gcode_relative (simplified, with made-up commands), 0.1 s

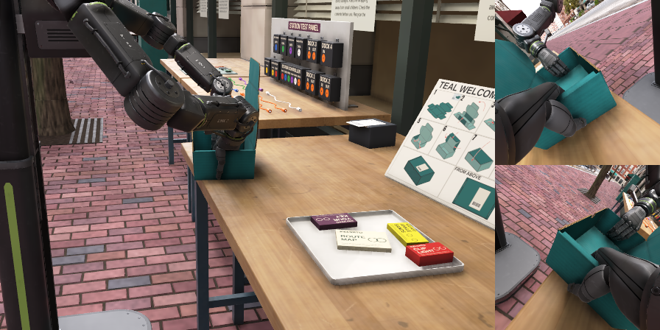R 406 -97 814, -15 -9 -99, -4 100 -8, 4, tips 13 29 104, 17 47 103, 3 45 103, -10 43 101, -23 46 91. L 440 139 825, -14 -9 -99, 10 99 -10, 5, tips 12 -31 103, 15 -48 104, 4 -49 104, -10 -51 101, -23 -53 91. Base. Camera 155 -1387 1236, 24 93 -29, 97 -25 1

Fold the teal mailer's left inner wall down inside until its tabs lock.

T1 G91 G1 X0.0 Y0.0 Z0.0 A0.0 B0.0 C0.0 S0.0
T2 G91 G1 X0.0 Y0.0 Z0.0 A0.0 B0.0 C0.0 S0.0
T2 M100 (thumb) -0.1 0.8 1.6
T2 M100 (ring) -0.1 1.3 0.1
T2 M100 (little) 0.0 1.6 0.1
